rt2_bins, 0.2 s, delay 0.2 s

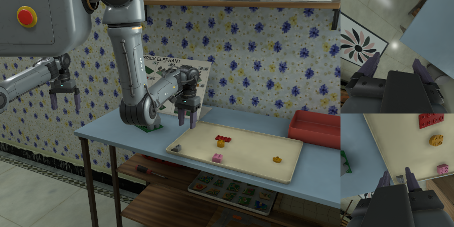R 375 -412 93, 0 1 -100, -51 -86 -1, 44. L 446 125 131, 0 0 -100, 0 -100 0, 94. Base. Camera -807 -444 626, 92 8 -38, 8 -100 -1

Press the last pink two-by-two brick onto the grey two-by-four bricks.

0 101 104 123 129 128 138 135 128 128 128 128 128 128 0 128 128 128
